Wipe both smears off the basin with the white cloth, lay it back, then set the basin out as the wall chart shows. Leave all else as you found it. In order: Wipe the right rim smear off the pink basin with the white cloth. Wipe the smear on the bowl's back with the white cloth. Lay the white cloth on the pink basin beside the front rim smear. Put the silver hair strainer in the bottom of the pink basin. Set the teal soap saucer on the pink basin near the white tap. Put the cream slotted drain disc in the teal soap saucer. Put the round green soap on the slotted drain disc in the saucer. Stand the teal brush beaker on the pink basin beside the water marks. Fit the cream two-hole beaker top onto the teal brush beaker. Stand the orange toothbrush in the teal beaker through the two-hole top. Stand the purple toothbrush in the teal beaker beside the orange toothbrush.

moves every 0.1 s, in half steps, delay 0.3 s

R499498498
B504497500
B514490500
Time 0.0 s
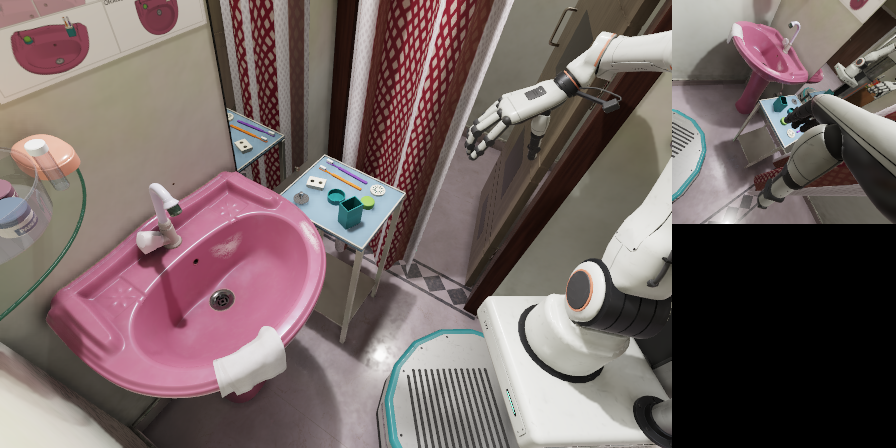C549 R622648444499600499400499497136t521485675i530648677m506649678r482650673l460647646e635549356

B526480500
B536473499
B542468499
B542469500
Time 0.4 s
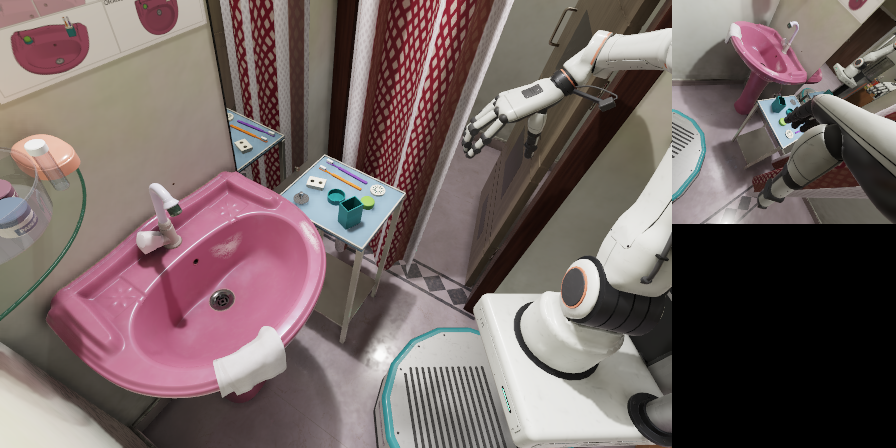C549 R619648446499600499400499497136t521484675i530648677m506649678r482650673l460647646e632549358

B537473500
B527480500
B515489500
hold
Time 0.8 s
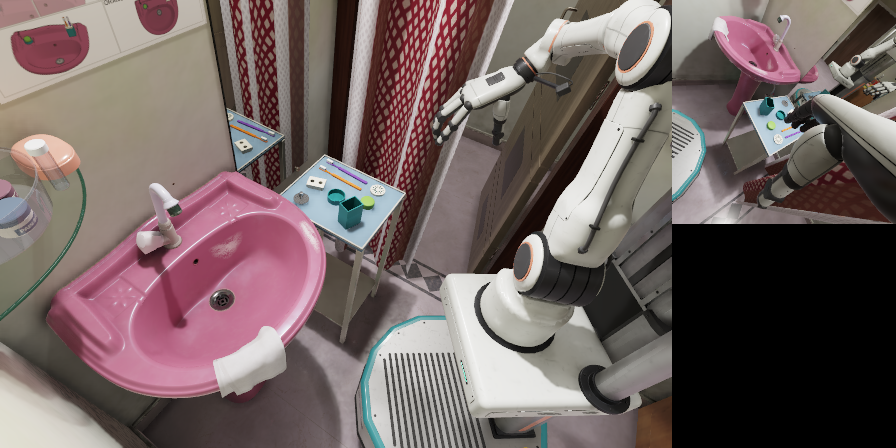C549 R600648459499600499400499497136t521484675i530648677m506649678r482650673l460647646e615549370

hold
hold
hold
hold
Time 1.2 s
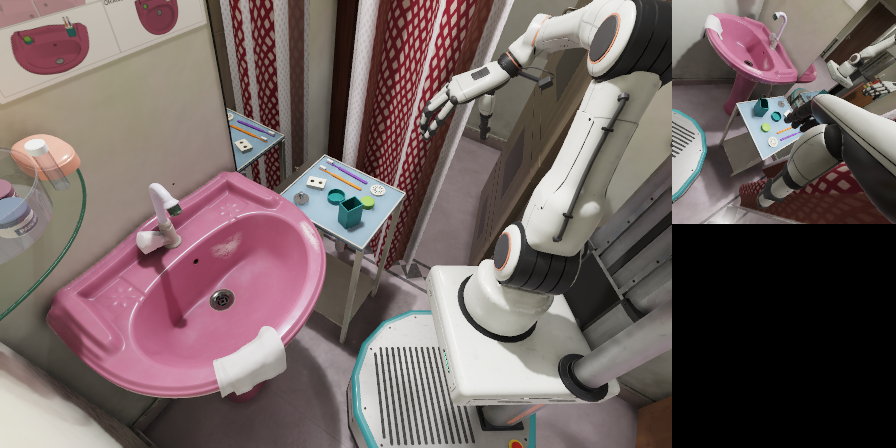C549 R595648463500600499400500497136t521484675i530648677m506649678r482650673l460647646e607549375

hold
hold
E506491
E520469
E534446
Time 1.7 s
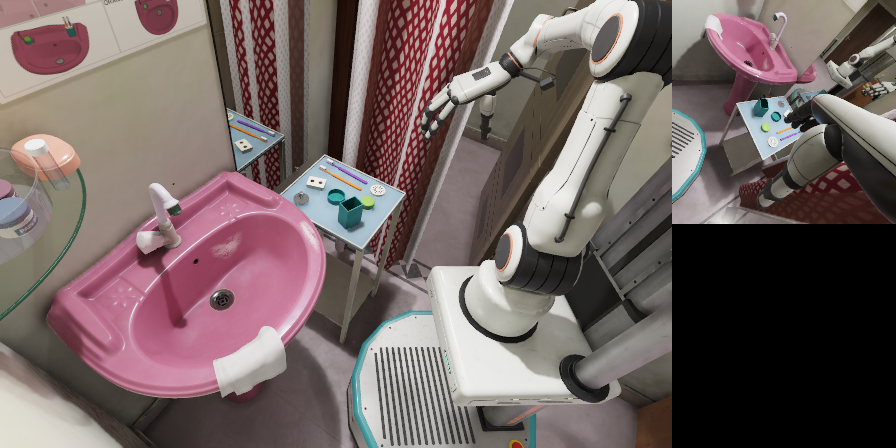C549 R595648463499600499400499498136t521484675i530648677m506649678r482650673l460647646e607549375

E540437
E531450
hold
hold
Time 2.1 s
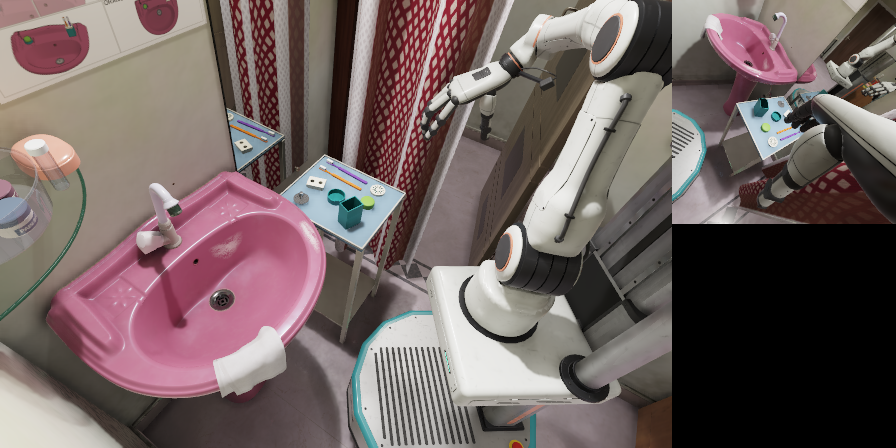C549 R595648463499600499400499498136t521484675i530648677m506649678r482650673l460647646e607549375

hold
hold
hold
hold
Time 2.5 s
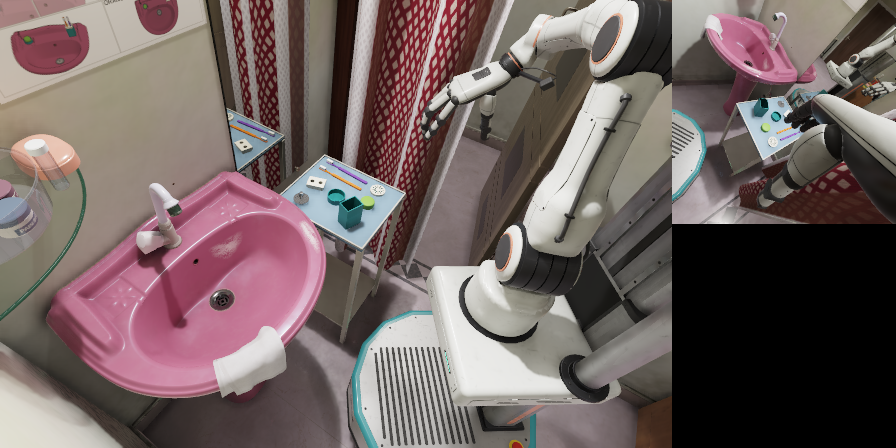C549 R595648463499600499400499498136t521484675i530648677m506649678r482650673l460647646e607549375

R476500487500496500500t500501500i500499500m500499500r500499500l500499500
R448502473502490499500t500506501i500494501m500493500r500493500l500495503
R426504458503486498500t500511501i500489501m500488500r500488500l500492504
R415506449504484500500t500515501i500486501m500488500r500488500
R402508435503482501500t500513500i500489500m500488500r500488500l501493503
R396510425503478501500t500511500i500490500m500488500r500488500l500494502
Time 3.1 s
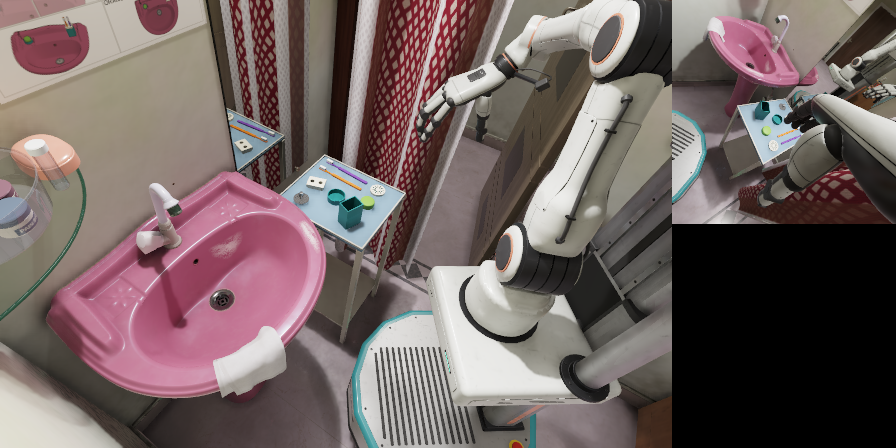C549 R590649461500600499400500494136t521487676i530645678m506647678r482647673l460645647e606548373

R394514417505476501500t500508501i500497500m500497500r500494500
R392518411508476502500t500503500m500499500r500499500l499499501
R395520407509476504500t500501500i500501500m500499500r500499500
R399520407509476504500t500513500i500493500m500494500r500498500
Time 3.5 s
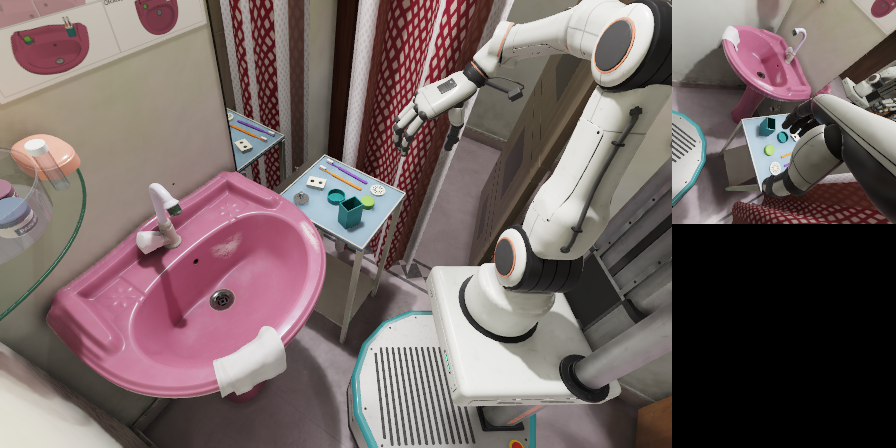C549 R570651448501600502402502480103t522505677i530629678m506629678r482630673l462630654e601545363

R400522404510476505500t500499500i500500499m500498500
R400524404514476508500t500501500i500499500m500498500
R398524405517478509500t500493499m500501500
R399520407518478510500i500499500
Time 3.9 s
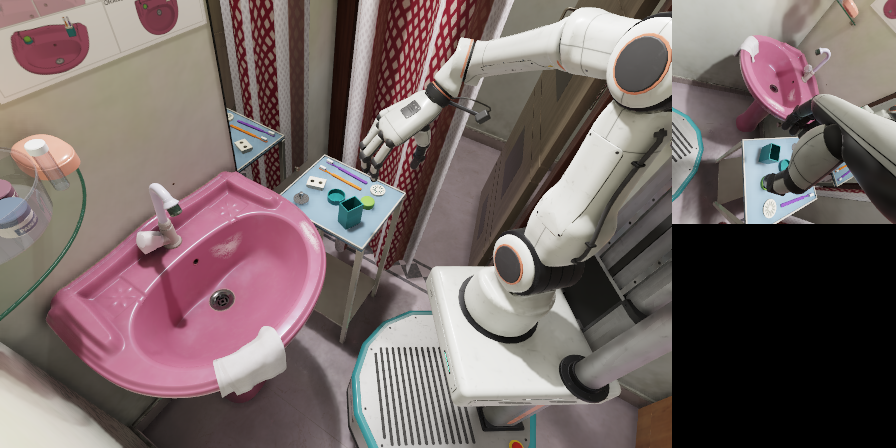C549 R547655429501600509407505463094t522511677i530626678m506626678r482627673l461629654e600544351

R399516407520478514500
R396512406520480518500t500499500
R398506405521482520500
R401500406521486520500
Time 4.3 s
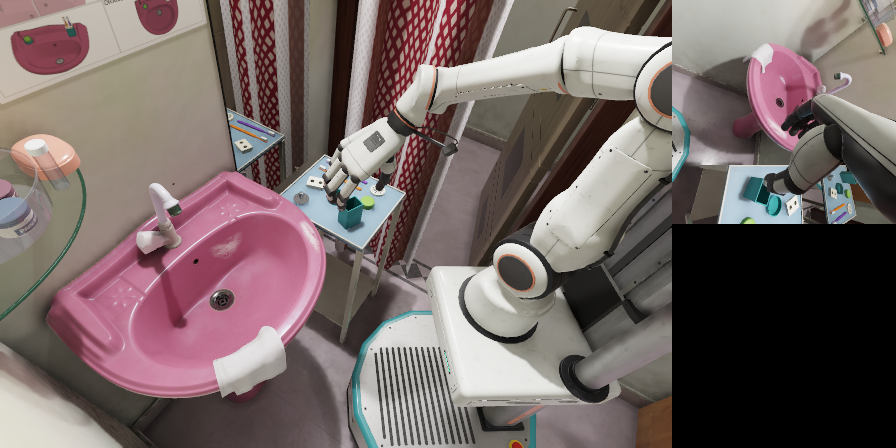C549 R525661410497598522415509449096t521509676i530625678m506625678r482626673l461629654e604544343

R407494404520488521500
R410490402519488524500
R419484397517490525500
R426478393517492525500
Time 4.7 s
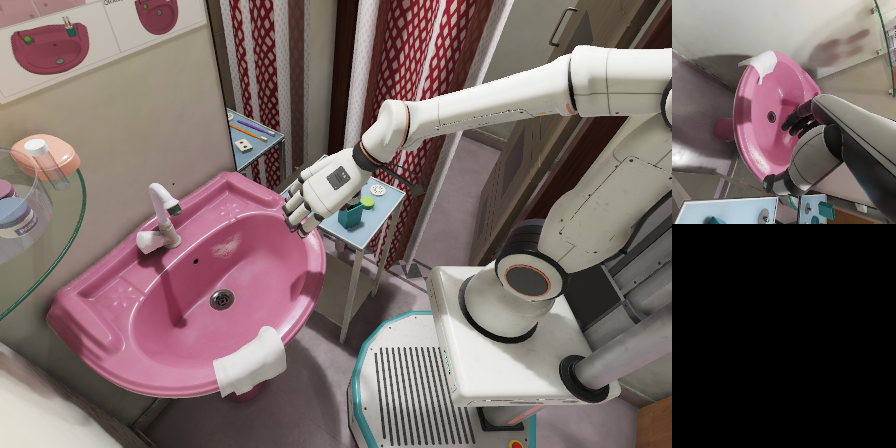C549 R502663391485591537420511440097t521508676i530625678m506626678r482626673l461629654e608544342

R442472397515494524500
R456468400511496522500
R467462399511498522500m500499500
R475456389512498521500
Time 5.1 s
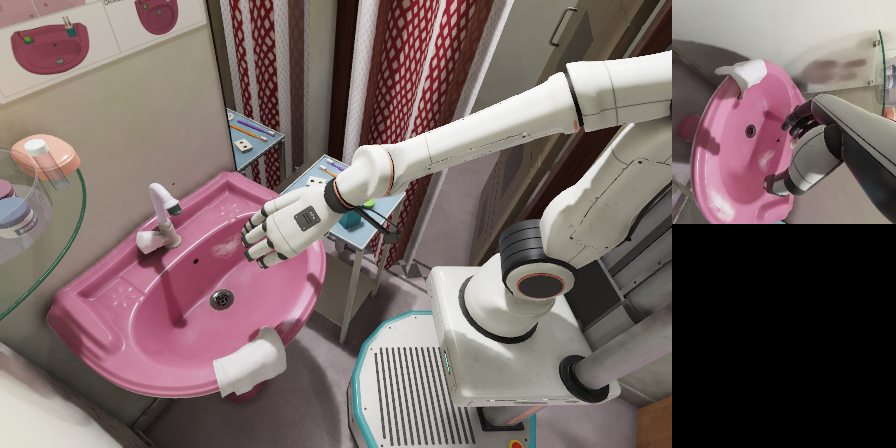C549 R482660370469581550423509437097t521508676i530625678m506626678r482626673l461629654e608544346

R483456384512498521500
R494464398511498519500
R503476424508498516500
R503486458503498510500
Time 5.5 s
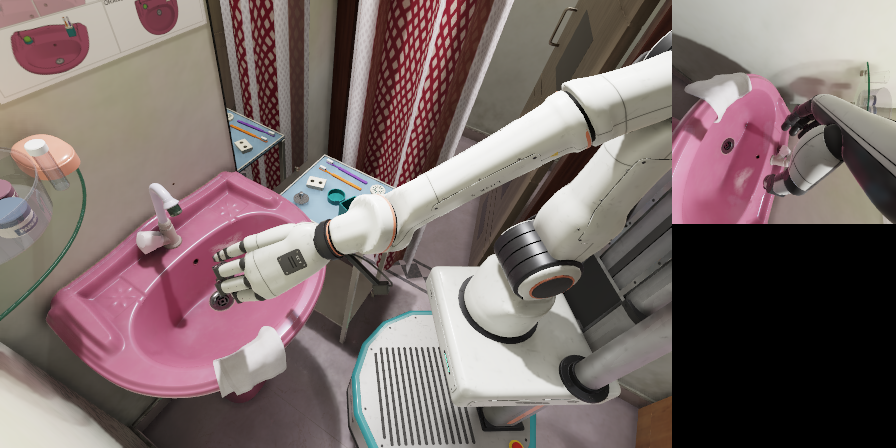C549 R474654349458570557422504438096t521508676i530625678m506625678r482626673l461629654e607544348

hold
hold
hold
hold
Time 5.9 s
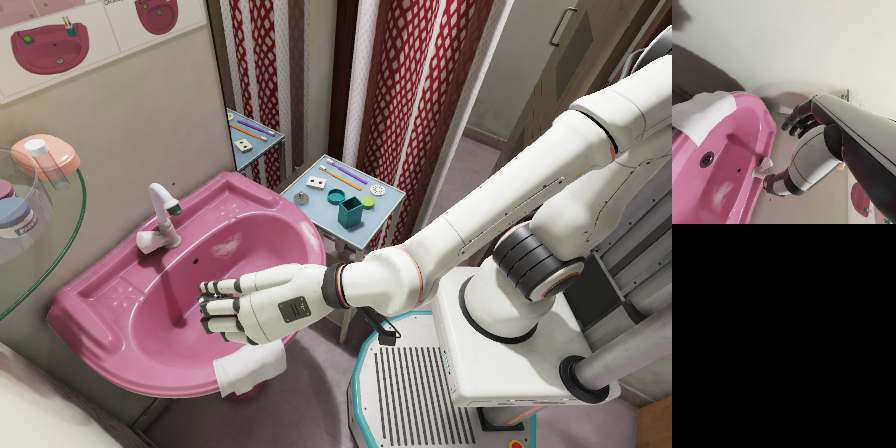C549 R473648333451561562421500438096t521508676i530625678m506625678r482626673l461629654e605544349

R502502499
R506522482504500502500
R512544465509502506500
R518566449513504511500
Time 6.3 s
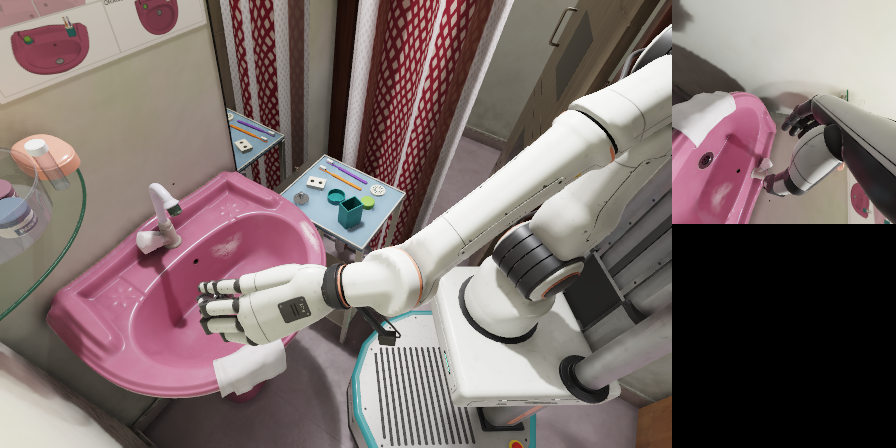C549 R473648333451561562422500438096t521508676i530625678m506625678r482626673l461629654e605544349

R520576441517502513500
R521582438517502513500
R520580441517502513500
R519578446519502512500
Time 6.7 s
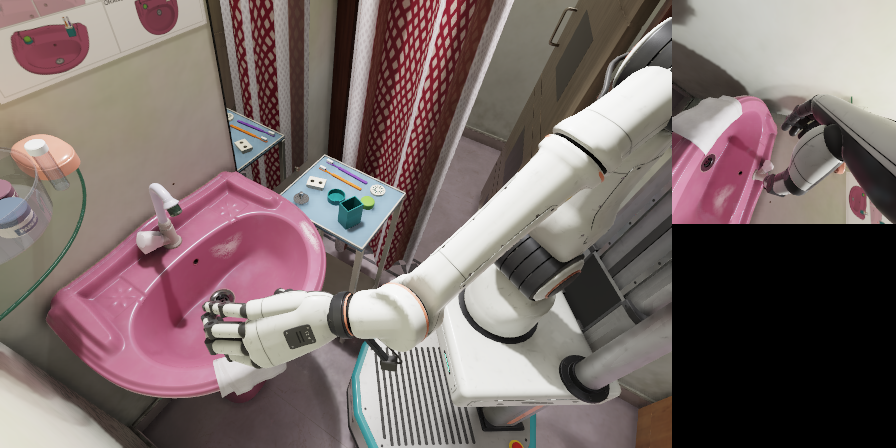C549 R475657326449556566421500439096t521508676i530625678m506625678r482626673l461629654e595544344

R517574459520500514500
R515572467521500515500
R514570473524502516500
R511568479525502518500
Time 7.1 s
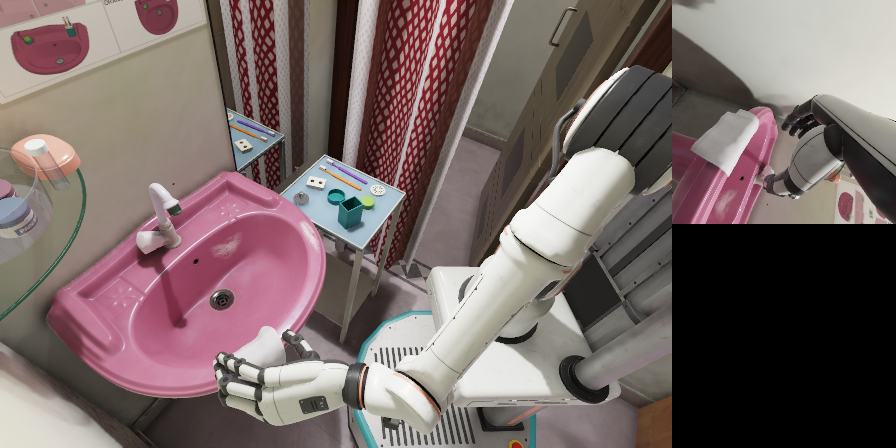C549 R479673314446541573419500441096t521508676i530625678m506625678r482626673l461629654e575551323

R509564488528500518500
R508564493528498518500
R503566501528498518500
R495564510528500518500
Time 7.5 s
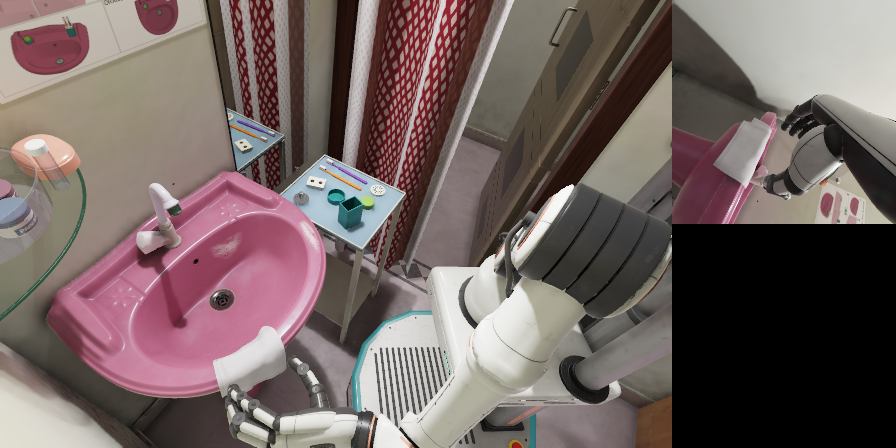C549 R481687308443521580419499442096t521508676i530625678m506625678r482626673l461629654e562569299

R486550523520500514500
R481530530
R486512523503498501500
hold
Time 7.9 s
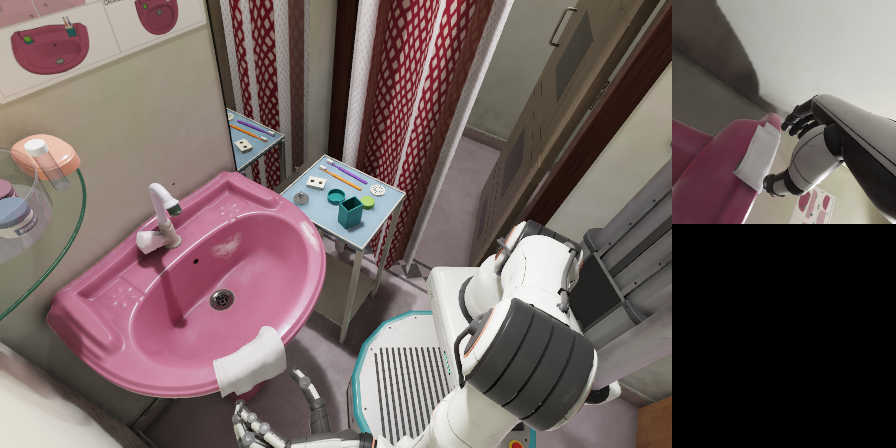C549 R481700308442496581419500442096t521508676i530625678m506625678r482626673l461629654e552594284

R501498502
hold
hold
hold
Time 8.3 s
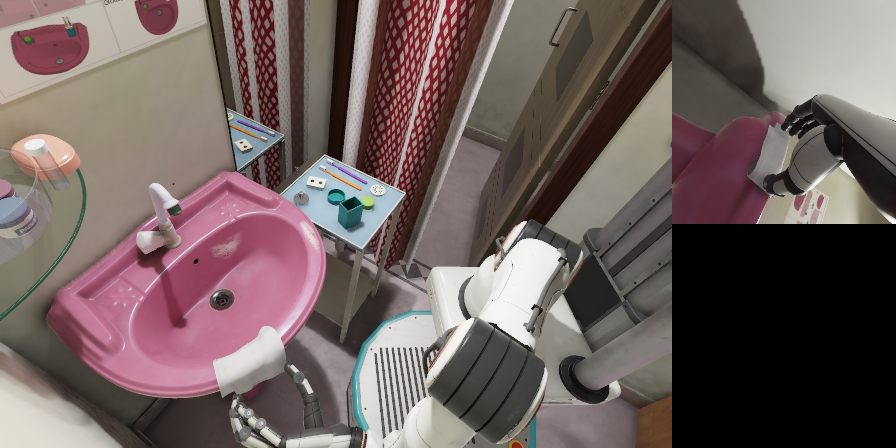C549 R478704312442491581419500441096t521508676i530625678m506625678r482626673l461629654e547601284

hold
R502496503
hold
hold
hold
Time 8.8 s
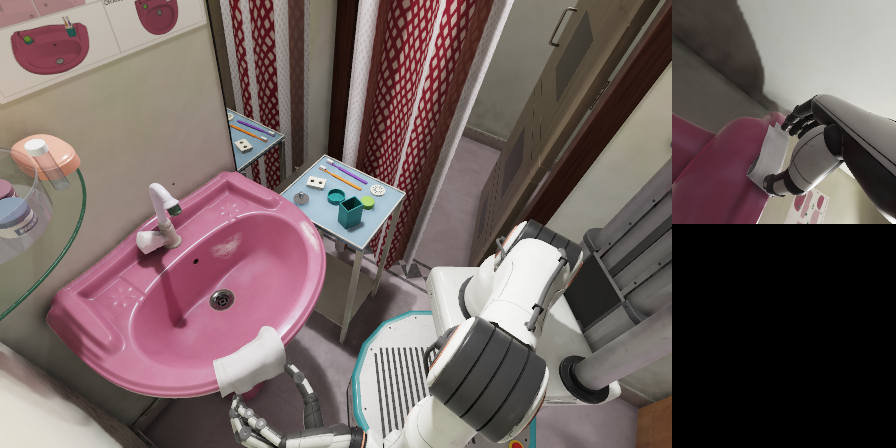C549 R478703312441491581419500441096t521508676i530625678m506625678r482626673l461629654e547601284

R499498503
R494500509498502501500
R491500512
R494500513
R496498509
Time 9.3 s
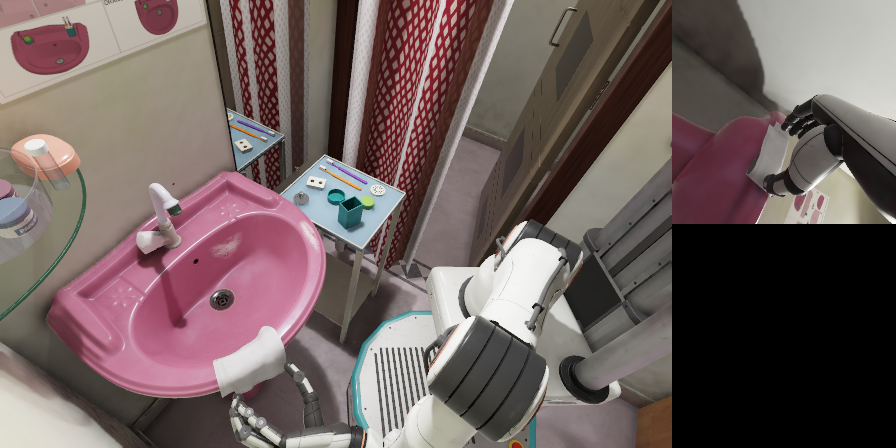C549 R478703312441491581419500441096t521508676i530625678m506625678r482626673l461629654e547601285

R497498507
R497498507
R498498508
R498498508
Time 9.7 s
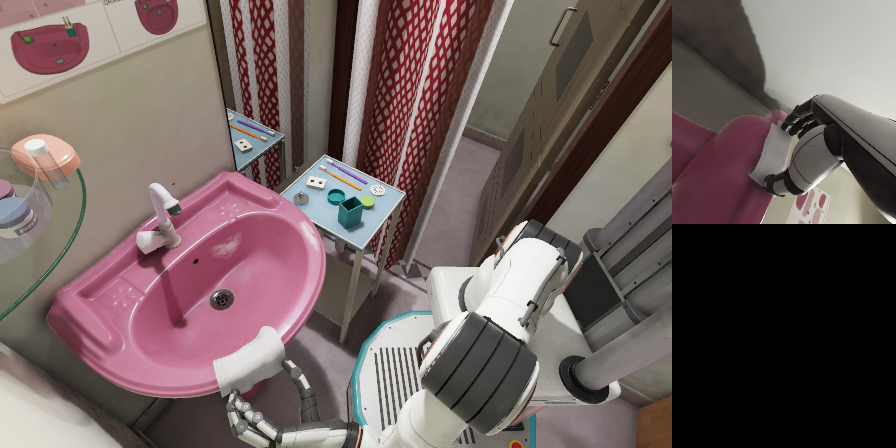C549 R476703314442491581419500442096t521508676i530625678m506625678r482626673l461629654e545601286

R499498505
R499500505
hold
hold
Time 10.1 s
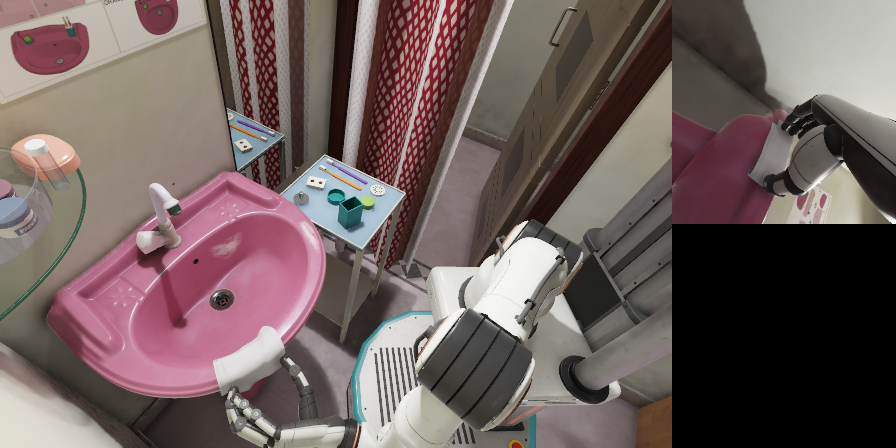C549 R475703316442491581419500442096t521508676i530625678m506625678r482626673l461629654e544601287

R501498502
R499498503m500501500
R499498505
R499498505
R499498505
hold
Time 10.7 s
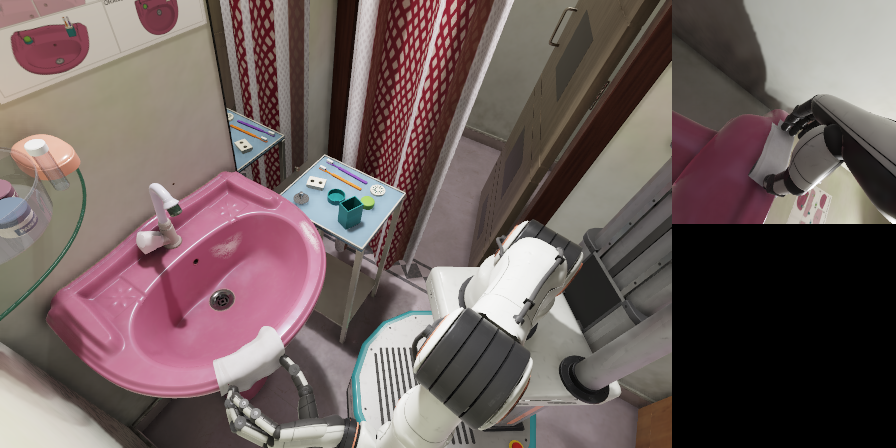C549 R475703316442491581419500442096t521508676i530625678m506625678r482626673l461629654e544601287

R499498505
Rm500500501
R500498507
hold
hold
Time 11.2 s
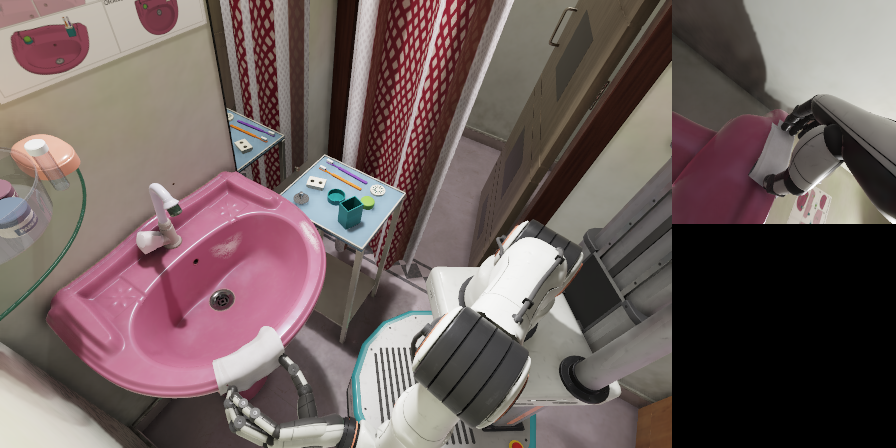C549 R475703316441491581419500441097t521508676i530625678m506625677r482626673l461629654e543601288

Rt500503500i500498500m500498501r500498500l500495501
Rt500506500i500495500m500495500r500495500l500493501
Ri500495500r500495500l500494500
Rt500505500i500495500m500495500r500495500l500496500
Rt500505500i500495500m500495500r500495500l500496500
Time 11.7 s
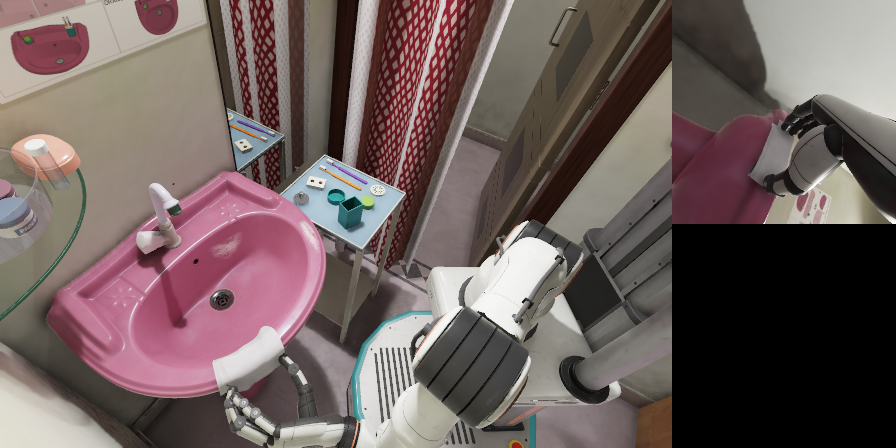C549 R475703316441491580419500441096t521508676i530625678m506625678r482625673l461627655e543601288

R498500508t500505500i500495500r500495500l500495500
Rt500504500i500495500m500495500r500495500l500496500
Rt500504500i500495500m500495501r500495500l500496500
R500498507t500504500i500495500r500495500l500495500
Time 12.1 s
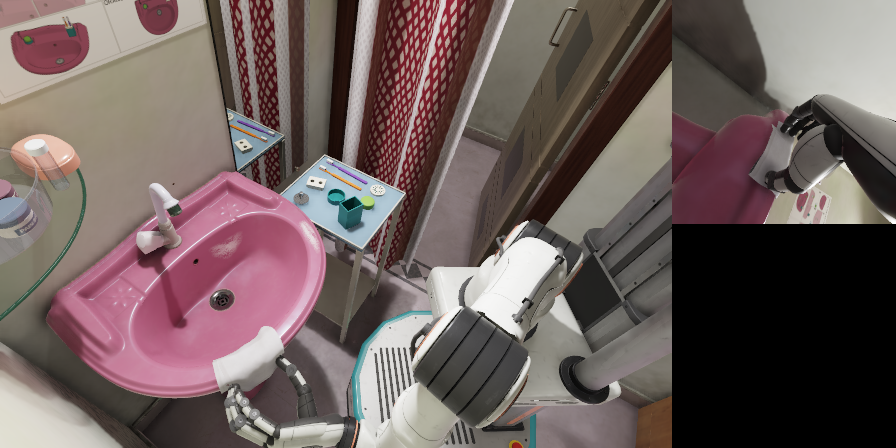C549 R475703316441491580419500441084t522515676i530618678m506623677r482618673l461619655e543601288

Rt500504500i500495500r500495500
Rt500504500i500495500m501495500r500495500l500496500
Rt500504500i500495500r500495500l500495500
Ri500495500r500495500
